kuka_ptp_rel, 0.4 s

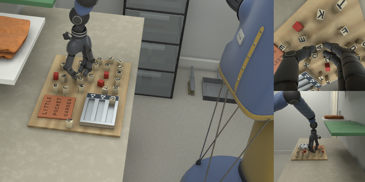R joints 118 30 -125 104 -65 18 -55, 774 -179 48, 0 0 -100, -82 -57 0, 24, tips 0 -24 176, 15 23 178, -15 22 178. Torso joints 544. Base. Camera 955 1358 1148, -22 -76 -61, -97 21 9

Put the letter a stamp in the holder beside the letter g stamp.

GRIP(13.4)
SET_thumb({thumb_x 0.0, thumb_y 5.2, thumb_z -0.1})
SET_index({index_x 0.0, index_y -3.4, index_z -0.4})
SET_middle({middle_x 0.0, middle_y -5.4, middle_z -0.1})
